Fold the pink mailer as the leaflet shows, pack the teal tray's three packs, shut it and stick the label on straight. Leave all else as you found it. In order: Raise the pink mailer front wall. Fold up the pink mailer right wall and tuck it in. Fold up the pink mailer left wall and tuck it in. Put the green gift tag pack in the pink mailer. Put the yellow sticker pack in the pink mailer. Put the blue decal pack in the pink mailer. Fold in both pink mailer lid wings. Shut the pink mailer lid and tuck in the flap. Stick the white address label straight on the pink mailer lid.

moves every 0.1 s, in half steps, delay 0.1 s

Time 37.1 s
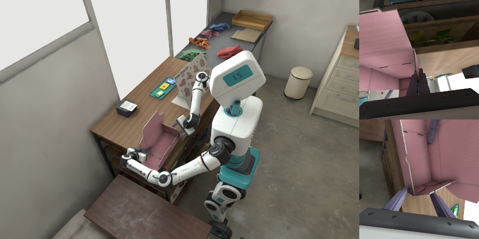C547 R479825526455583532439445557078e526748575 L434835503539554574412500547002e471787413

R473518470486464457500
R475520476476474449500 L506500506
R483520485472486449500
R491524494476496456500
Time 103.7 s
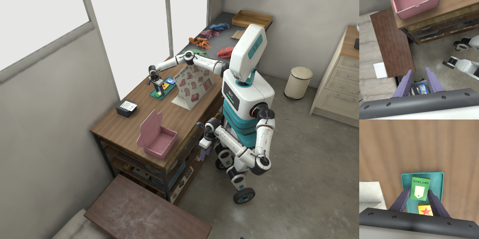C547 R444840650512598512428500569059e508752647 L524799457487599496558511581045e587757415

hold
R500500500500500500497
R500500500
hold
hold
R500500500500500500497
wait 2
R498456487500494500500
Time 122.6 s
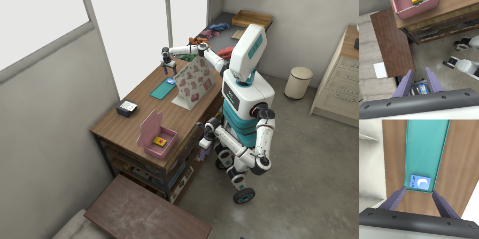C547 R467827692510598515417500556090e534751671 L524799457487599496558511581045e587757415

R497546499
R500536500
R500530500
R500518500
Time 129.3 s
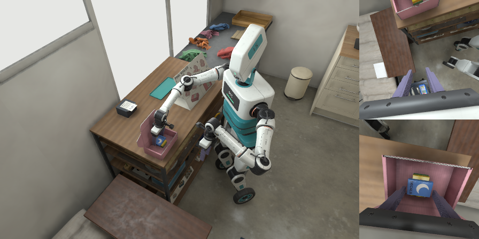C547 R448832518485598508451500413090e500754574 L524799457487599496558511581045e587757415

Re499538503
Re501538504
Re501538504
Re501538504
Re501538504
Re501538504
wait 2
R504454499500502500500 L491496508498510501500
R514410503499504498492 L481494515496522501500e480488506
R535406520496518498500 L479492516494526502500
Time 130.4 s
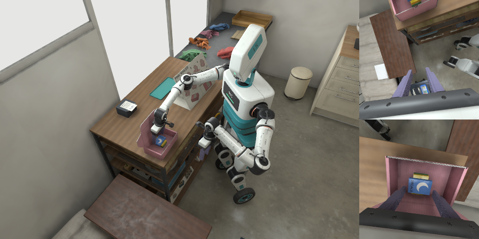C547 R449825518484598508450499413090e500752574 L522799458486599496563512577045e586757415

R556426542493532497483 L479492516494524502500
R566442557492540495500 L478494517494524502500
R572448563491544494485 L478492517495524503500e480488506
R575452563491546494500 L479492516497524502500e481486508
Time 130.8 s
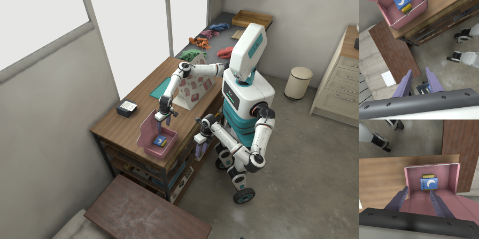C547 R461810527488599506431496428064e497738590 L517797462484599494576516563045e581755417

R576452565491548494491 L479490516496524501500
R575452563491548494500 L479492519494524502500
R576454565491548494491 L479494516495524503500
R575452563491548494500e525472589 L479494516495526503500
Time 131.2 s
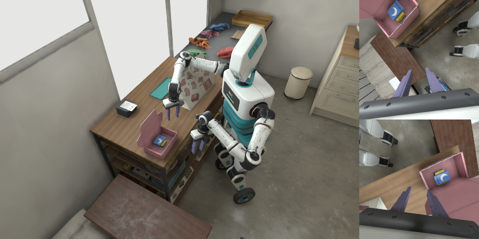C547 R480798543492600501408493461045e499730616 L512795466482598494587519545045e575753420

R570454559491544494500e527476578 L481492515496524501500
R543474536495528496500e518488546 L488496510497514499500
R515494512 L495500503498504501500
hold
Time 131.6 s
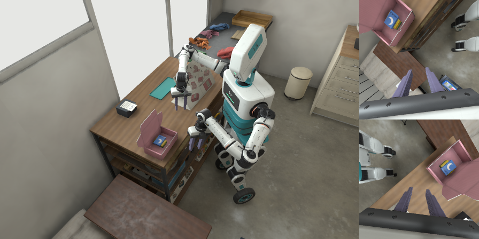C547 R489791551494600498402493482045e503727627 L509794469481598493592520534045e572752422

R500500500501500497500
hold
B500500501
B500500506
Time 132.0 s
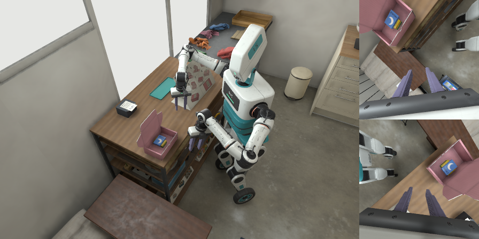C547 R489791551495600498402495482045e503727627 L509794468480598493592521534045e572752422

B500500515
B500500526
R501500497 L502500499 B500500537
B500500546
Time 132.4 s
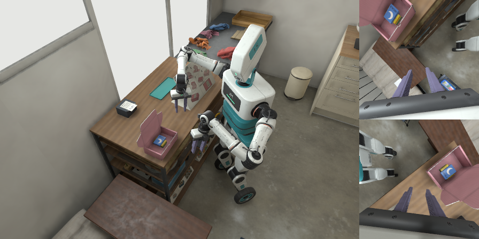C547 R489791545495600498403495476045e500727622 L514794463481598492589521540045e578752420

R501500497 L501500497 B500500555
B500500562
L502500499 B500500568
B500500572
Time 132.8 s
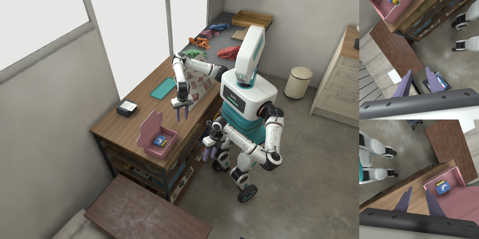C547 R492791524496600497409495459045e489727604 L531794448482598489581521555045e600753418

B500500575
B500500577
L500500500500498500500 B500500577
R502500499 B500500576
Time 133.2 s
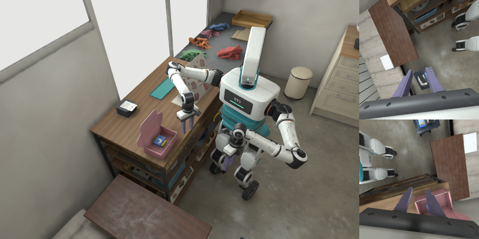C547 R501791499496600496421495439045e480727576 L557794434485598485566521572045e630753421

L500500500500500500500 B500500572
R500500500 B500500567
B500500561
B500500554
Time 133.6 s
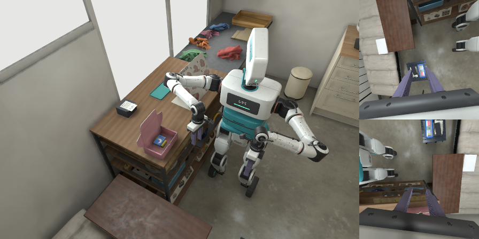C547 R515791478497600496436495423045e477727548 L583794427489598482548521585045e659753430

B500500546
R498500501 B500500536
L498498501 B500500526
B500500515
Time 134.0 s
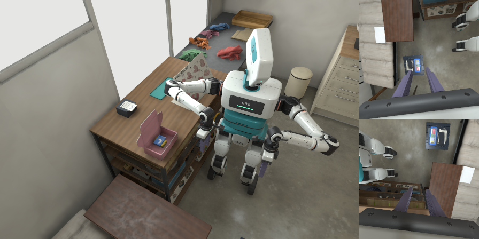C547 R526791467498600495447495415045e479727528 L601794426491598481536521591045e677753440

R498500501 L497500499 B501500505
B508500500
B520500500
R498502497 L498502497 B532500500
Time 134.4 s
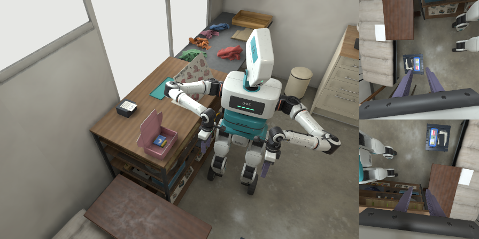C547 R525791465498600495448494415045e479727526 L601794424492598480535521591045e678753440

B543500500
B552500501
B558500501
B561500500
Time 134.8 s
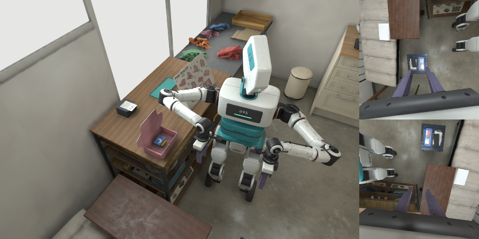C547 R517791446498600495448494415045e472727509 L593794405492598481535521591045e670753424

B563500500
B562500501
B558500501
B552500500
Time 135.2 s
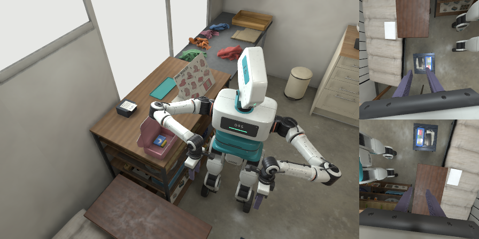C547 R506791420498600495448495415045e461727484 L582794379492598481535521591045e660752398

B544500500
B534500500
B522500500
B510500500
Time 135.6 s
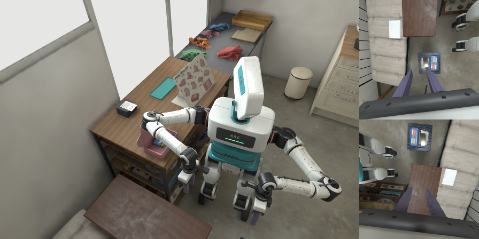C547 R499792403498600495448495415045e453727465 L575794362492598481535521591045e652752380

B502500498
B499500493
B499500485
B500500478
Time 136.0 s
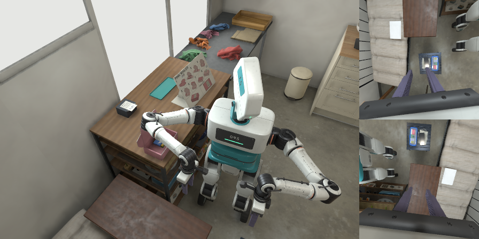C547 R497791404498600495446495416045e451727466 L572794362491598481537521591045e648752376

B501500471
R498500501 L498500501 B501500465
L498500501500502500500 B501500459
B500500453
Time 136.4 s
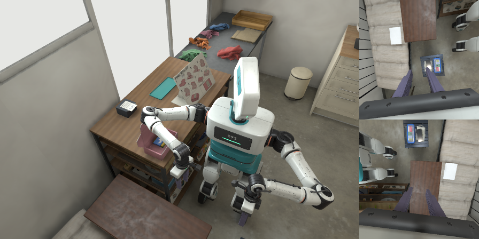C547 R490791411497600495439495421045e450727475 L560794363490598482545521587045e640753371

B500500447
B500500442
B500500437
L497500499 B500500433
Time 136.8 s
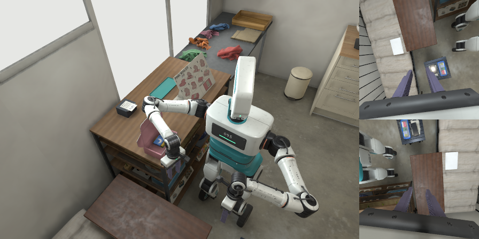C547 R477791429497600496425495434045e450727501 L537794368486598484561521576045e614753360

R499500503 B500500429
B500500426
B500500423
B500500421
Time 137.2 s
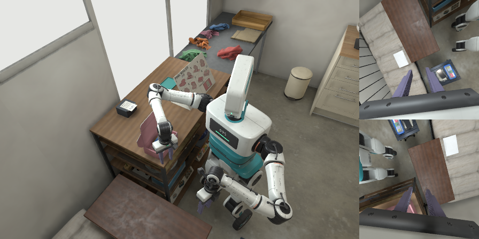C547 R468791450496600497413495450045e455727522 L514794378484598487575521563045e592753355

B500500419
B500500418
B500500417
B500500418
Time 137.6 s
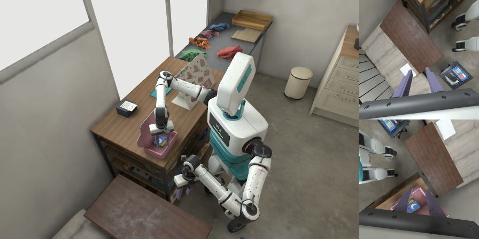C547 R462791478495600498404495473045e467727551 L489794397481598492588521542045e559753355

B500500419
B500500420
B500500421
B500500424
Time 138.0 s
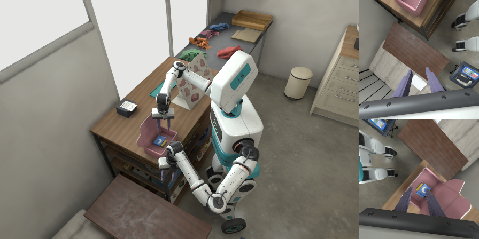C547 R464791510495600499400495501045e493727582 L467794425479598498597521515045e519753367

B500500427
B500500431
B500500435
B500500440
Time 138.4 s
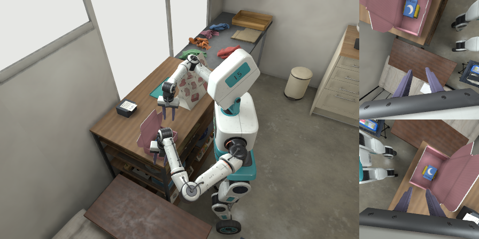C547 R471791531495600500402495520045e510727594 L458794447479598501598521497045e500753378

L502500499 B500500444
R499500498 B500500450
B500500456
B500500462
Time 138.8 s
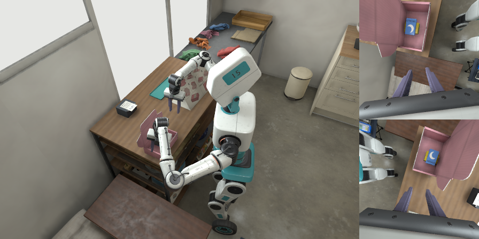C547 R480791548495600501407495536045e530727604 L453794467480598505596521480045e483753392

L499500498 B500500468
B500500474
B500500481
R499500498 B500500488
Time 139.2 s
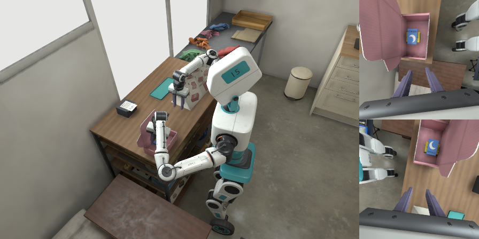C547 R486791557495600501411495545045e542727608 L452794478480598507594521472045e474753402

L501500497
hold
hold
hold
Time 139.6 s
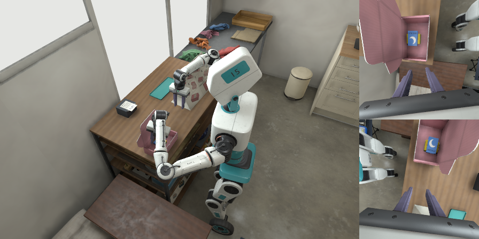C547 R487791558495600502411495546045e544727608 L452794480480598507593521470045e472753404

R500500500
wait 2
Re497510502
Re492528505
Re488542508
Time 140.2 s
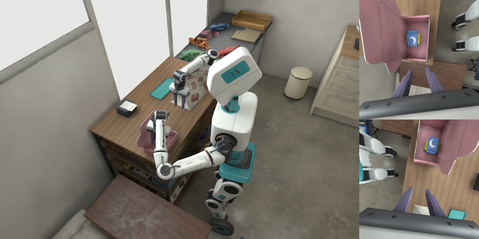C547 R487791557495600502411495546045e544728609 L452794480480598507593521470045e472753404

Re488546508
Re485544503
Re484548501
Re484544498
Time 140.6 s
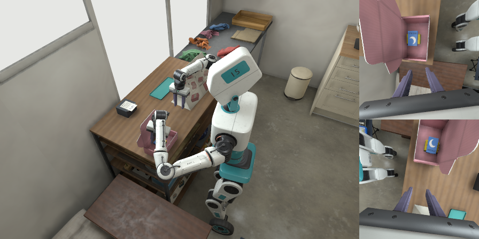C547 R487791557495600502411495546045e540740610 L452794480480598507593521470045e472753404

hold
hold
hold
R458492480499502498500e470472472 L462486511496510491500e494474523
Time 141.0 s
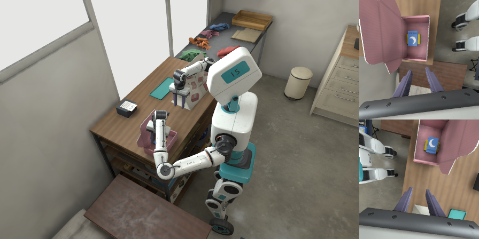C547 R487791558495600502411495546045e539743610 L452794480480598507593521470045e472753404

R417482461498502494500e437462441 L422474520490520480500e484458556
R403482458498502494500 L407474522490522478500e480454575
R405486461499504496500 L412476526491520479500e483458587
R409496471499502498500 L426486541494514487500e485472598
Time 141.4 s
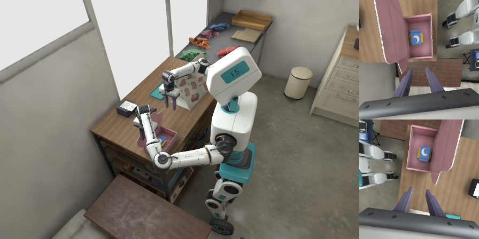C547 R467788549500600501412500548045e525737595 L433789485497600502590503456045e468743420

R411508481 L442504557497508495500e491486596
R434512491 L460510548
R466508496501502502500 L479506526499502503500
R487502499 L492502510
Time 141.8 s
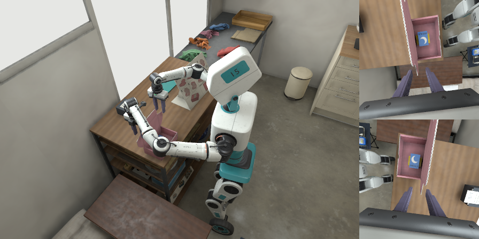C547 R454789546501600500413501549045e518737584 L425789494501600500588499452045e467741434

hold
hold
hold
R494526502498498497490 L497526499498498497491
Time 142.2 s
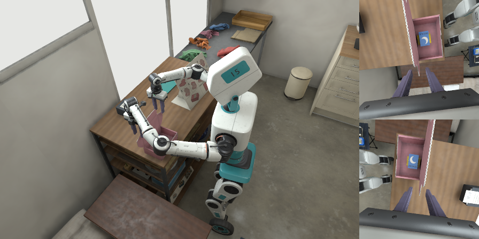C547 R453789546500600500413500549045e517738583 L424789494500600500588500452045e467741436

R491550504497498495471 L496550501497496495471
R492562503498498497500 L495562503
R500556500499504498462 L501556502499494498463
R507534496500530500500 L508534497500470500500
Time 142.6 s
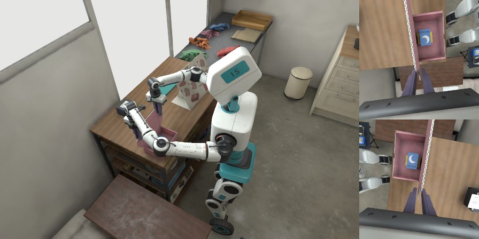C547 R452801547503600499413503549003e516743583 L424801495502600498589497455002e467747437

R510516493502556499500 L511516495500446500500
R507516493501566497500 L511516498499434498500
R506516491501568497500 L512516500498430497500e501502490
R508516490501570497500 L513516501499430498500
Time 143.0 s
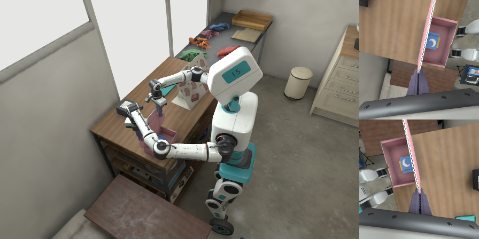C547 R454801545501600499443502582002e516743584 L426801494502600499600498499002e466747434

R505516490501572497500 L511516502497430499500
R502516489499572496500 L510516505496430498500
R501516487499570496500 L510516505498430497500
R503516486501570497500 L512516507499430498500
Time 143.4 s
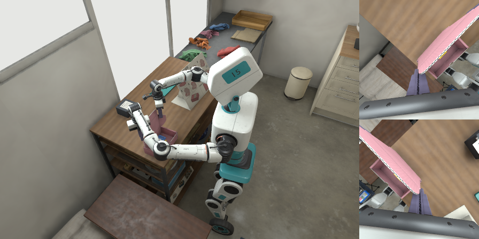C547 R455801542501600499493501600002e516743583 L429801495502600499587499549002e466748433

R502516484502570499500 L512516507501430502500
R503518483503568505500 L514518507503432505500e500504478
R507520481505566511500 L515520505509434511500
R511526481509554525500 L519526500517446522500
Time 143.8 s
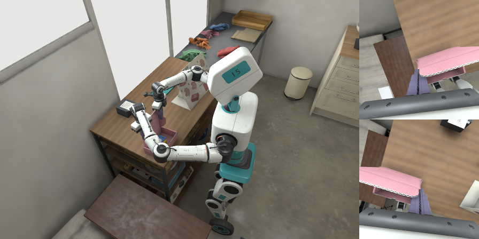C547 R455801540496600502538500593002e517742584 L432801496497600502557500582002e466748430

R514530481515538538500 L517532496525462534500
R505538492521520546500 L504540499528480544500
R489544505527506552500 L486544504530494550500
R475548516531494551500 L472548511526506555500
